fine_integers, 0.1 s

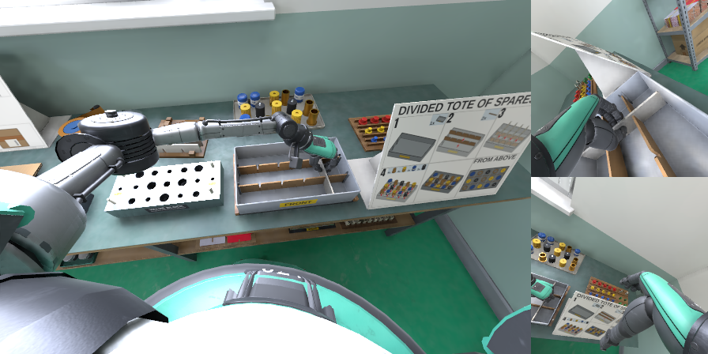R 417 -311 527, 0 0 -100, 100 0 0, 96, tips 15 -12 123, 21 106 124, 4 106 125, -13 107 122, -28 104 102. L 458 -118 42, 3 -17 -99, -16 97 -17, 0, tips 18 -44 122, 22 -58 124, 4 -56 124, -10 -40 66, -22 -39 60. Base. Head 8 53. Camera 109 10 521, 52 9 -85, 14 -99 -1
41738,-31058,52670,22151,22198,15,9600,1493,-1203,12306,2112,10564,12424,394,10632,12533,-1255,10668,12163,-2816,10435,10223,45785,-11789,4157,-2541,31060,-2671,0,1767,-4351,12167,2210,-5767,12435,396,-5618,12371,-979,-4020,6625,-2155,-3887,5995,0,0,0,1437,9302

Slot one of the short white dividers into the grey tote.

41758,-31031,52671,22152,22198,10,9600,1492,-1200,12307,2113,10562,12425,393,10631,12533,-1256,10665,12164,-2816,10434,10224,45796,-11798,3695,-2550,31048,-2676,0,1845,-5859,11460,2108,-4880,12102,435,-4971,12059,-985,-4027,6540,-2067,-3861,5918,-8,-2,-1,1435,9295
